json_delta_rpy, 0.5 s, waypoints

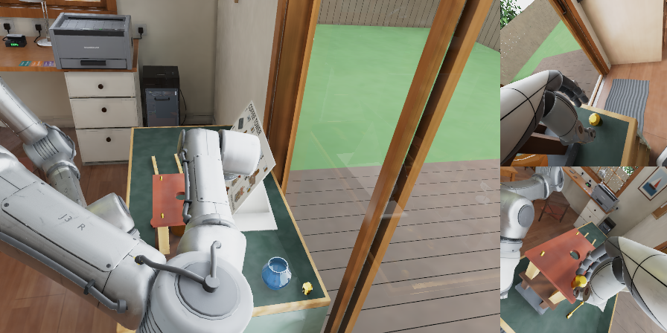R 514 -155 295, 1 3 -100, 9 100 3, 19, tips 15 31 134, 26 66 135, 6 65 136, -11 47 60. L 351 -178 66, 0 0 -100, -45 89 0, 51, tips 13 -18 134, 26 -84 135, 7 -85 135, -11 -43 71. Base. Camera 205 -751 866, 48 67 -57, 84 -53 9

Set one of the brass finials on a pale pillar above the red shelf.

{"right": {"position": {"x": -0.6, "y": 0.0, "z": -8.8}, "grip": 0.04, "thumb": {"thumb_x": 0.0, "thumb_y": 18.0, "thumb_z": -5.0}, "index": {"index_x": -1.8, "index_y": -9.5, "index_z": -3.0}, "middle": {"middle_x": -0.5, "middle_y": -8.3, "middle_z": -4.4}, "ring": {"ring_x": 0.0, "ring_y": 0.1, "ring_z": 0.0}}, "left": {"position": {"x": 0.9, "y": 0.2, "z": -0.7}, "grip": 0.35, "thumb": {"thumb_x": 1.1, "thumb_y": -7.0, "thumb_z": -0.7}, "index": {"index_x": 0.0, "index_y": 6.3, "index_z": -0.5}, "middle": {"middle_x": 0.0, "middle_y": 5.8, "middle_z": -0.5}, "ring": {"ring_x": 0.0, "ring_y": 0.0, "ring_z": -0.3}}}
